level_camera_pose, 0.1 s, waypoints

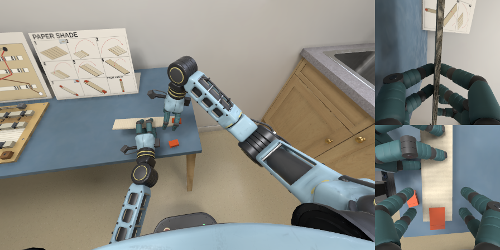R -72 456 363, -27 96 -2, -5 1 100, 70, tips 19 -43 131, 19 43 131, -19 43 131, -19 -43 131. L -165 472 361, -14 0 99, -7 -100 -1, 0, tips 19 6 126, 19 -10 127, -19 -11 126, -19 4 127. Base. Camera 1406, 0 81 59, 100 0 0
R482614341473596498495501600070t500500500i500500500m500500500r500500500 L459618340486500599493400499000t500500500i500500500m500500500r500500500 B500500500

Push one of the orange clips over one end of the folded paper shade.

R479616341491600499494500600070m500501500r500500501 L459618340487500599493400499000t500484491i500526484m500531475r500476485
